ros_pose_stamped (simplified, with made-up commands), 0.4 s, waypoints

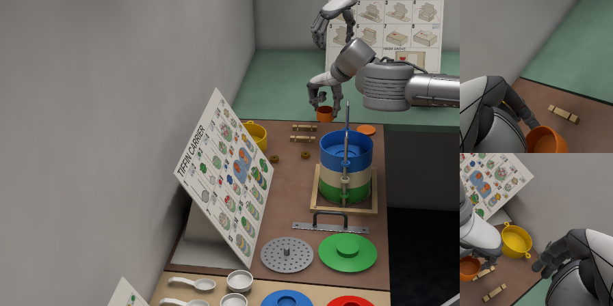R 607 -368 284, 0 0 -100, 90 43 0, 71, tips 11 7 134, 25 95 136, 6 95 135, -11 96 131. L 630 -244 119, 1 -1 -100, -87 49 -1, 33, tips 12 -13 134, 17 -76 136, 7 -48 72, -11 -44 64. Base. Camera 539 1319 950, 21 -82 -53, -98 -20 -7
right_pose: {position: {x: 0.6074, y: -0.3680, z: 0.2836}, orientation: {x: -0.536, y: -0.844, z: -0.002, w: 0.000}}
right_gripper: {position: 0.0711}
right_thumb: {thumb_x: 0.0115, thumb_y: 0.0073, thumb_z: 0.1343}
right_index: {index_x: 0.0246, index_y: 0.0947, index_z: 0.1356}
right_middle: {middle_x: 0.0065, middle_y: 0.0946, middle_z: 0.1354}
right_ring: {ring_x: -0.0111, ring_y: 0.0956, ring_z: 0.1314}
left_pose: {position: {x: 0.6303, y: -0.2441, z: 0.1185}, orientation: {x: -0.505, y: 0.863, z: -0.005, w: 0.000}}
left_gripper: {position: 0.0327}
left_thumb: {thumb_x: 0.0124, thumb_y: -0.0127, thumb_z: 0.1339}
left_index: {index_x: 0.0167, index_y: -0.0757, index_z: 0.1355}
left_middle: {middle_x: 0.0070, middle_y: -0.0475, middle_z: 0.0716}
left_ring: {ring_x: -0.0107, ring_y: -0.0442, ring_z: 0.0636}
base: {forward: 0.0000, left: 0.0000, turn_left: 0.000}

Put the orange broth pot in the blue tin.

right_pose: {position: {x: 0.6076, y: -0.3684, z: 0.2841}, orientation: {x: -0.536, y: -0.844, z: -0.002, w: 0.000}}
right_gripper: {position: 0.0715}
right_thumb: {thumb_x: 0.0111, thumb_y: 0.0071, thumb_z: 0.1342}
right_index: {index_x: 0.0246, index_y: 0.0949, index_z: 0.1356}
right_middle: {middle_x: 0.0065, middle_y: 0.0948, middle_z: 0.1354}
right_ring: {ring_x: -0.0111, ring_y: 0.0954, ring_z: 0.1314}
left_pose: {position: {x: 0.6436, y: -0.1583, z: 0.1638}, orientation: {x: -0.566, y: 0.825, z: -0.001, w: -0.002}}
left_gripper: {position: 0.0179}
left_thumb: {thumb_x: 0.0134, thumb_y: -0.0269, thumb_z: 0.1329}
left_index: {index_x: 0.0184, index_y: -0.0627, index_z: 0.1329}
left_middle: {middle_x: 0.0070, middle_y: -0.0485, middle_z: 0.0676}
left_ring: {ring_x: -0.0107, ring_y: -0.0447, ring_z: 0.0615}
